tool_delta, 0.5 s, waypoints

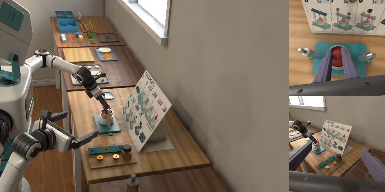R -184 671 1058, 43 23 87, 85 21 -48, 128. L -142 958 1694, 45 86 24, 47 0 -88, 23. Base. Camera 1926, 3 46 89, 100 -6 0

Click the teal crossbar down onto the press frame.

R500500500 L500500500500500500515 B500500500
